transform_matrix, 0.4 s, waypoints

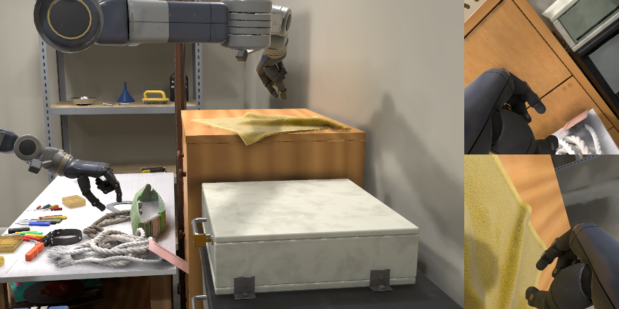R 730 -199 1134, 44 -18 -88, 45 89 4, 12, tips 15 28 124, 16 67 125, 6 43 74, -10 40 66, -22 39 59. L 360 66 871, 29 -32 -90, -60 67 -44, 18, tips 15 -24 124, 15 -70 125, 6 -43 74, -9 -40 66, -22 -39 60. Camera -420 -944 1236, 77 61 -19, 62 -79 0
right matrix: -0.776 0.450 0.442 0.730 0.412 0.892 -0.185 -0.199 -0.477 0.039 -0.878 1.134; gripper: 0.012; thumb: 0.015 0.028 0.124; index: 0.016 0.067 0.125; middle: 0.006 0.043 0.074; ring: -0.010 0.040 0.066; little: -0.022 0.039 0.059
left matrix: -0.741 -0.604 0.295 0.360 -0.672 0.667 -0.323 0.066 -0.002 -0.437 -0.899 0.871; gripper: 0.018; thumb: 0.015 -0.024 0.124; index: 0.015 -0.070 0.125; middle: 0.006 -0.043 0.074; ring: -0.009 -0.040 0.066; little: -0.022 -0.039 0.060

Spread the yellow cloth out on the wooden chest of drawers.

right matrix: -0.744 0.570 0.348 0.719 0.515 0.822 -0.245 -0.036 -0.425 -0.003 -0.905 1.115; gripper: 0.014; thumb: 0.015 0.026 0.124; index: 0.015 0.068 0.126; little: -0.021 0.039 0.058
left matrix: -0.740 -0.604 0.295 0.360 -0.672 0.666 -0.323 0.067 -0.001 -0.437 -0.899 0.872; middle: 0.006 -0.043 0.073; ring: -0.009 -0.040 0.065
